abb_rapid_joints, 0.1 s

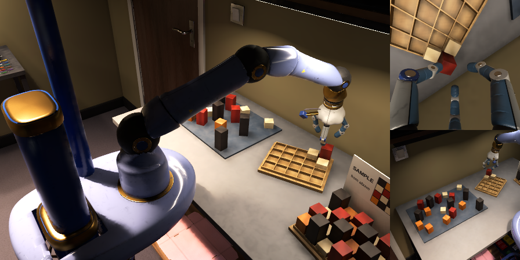R joints 20 58 6 57 4 54 -41, 701 -156 126, 22 9 -97, 90 38 23, 55, tips 0 -35 147, 31 17 146, -31 18 146. Torso joints 567. Base. Camera -231 -653 817, 48 67 -57, 80 -60 -2
MoveAbsJ [19.8,58.0,6.4,57.3,3.5,54.4,-41.4], vmax, fine, tool0;
g_MoveTo 55.4;
Set_thumb [0.0,-35.4,146.6];
Set_index [30.9,17.5,146.3];
Set_middle [-31.4,17.9,146.0];
Set_torso [566.8];
Set_base [0.0,0.0,0.0];

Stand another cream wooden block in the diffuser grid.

MoveAbsJ [14.2,56.1,3.4,59.7,3.6,53.8,-30.1], vmax, fine, tool0;
g_MoveTo 55.7;
Set_thumb [0.0,-35.5,146.6];
Set_index [30.6,16.8,146.2];
Set_middle [-31.5,18.0,146.0];
